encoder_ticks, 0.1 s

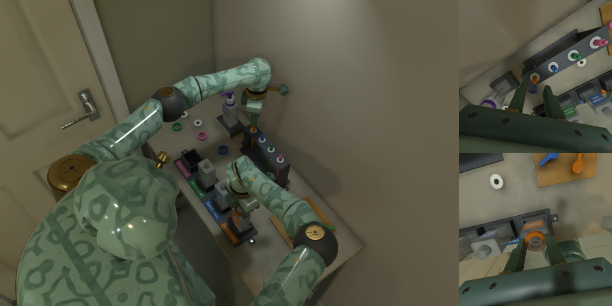R joints 87 -6 -108 80 -119 85 -111, 393 91 951, 1 0 -100, -11 -99 0, 36. L joints 86 22 -87 37 117 -101 -6, 626 291 1013, 0 0 -100, -78 -63 0, 31. Torso joints 415. Base. Camera 20 -302 2025, 37 44 -82, 76 -65 -1
3039,1980,821,2953,696,3017,782,36,3022,2302,1063,2464,3375,897,1985,31,415,0,0,2048

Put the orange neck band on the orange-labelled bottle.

3039,1981,821,2954,696,3016,783,33,3016,2298,1064,2453,3370,905,1975,31,415,0,0,2048
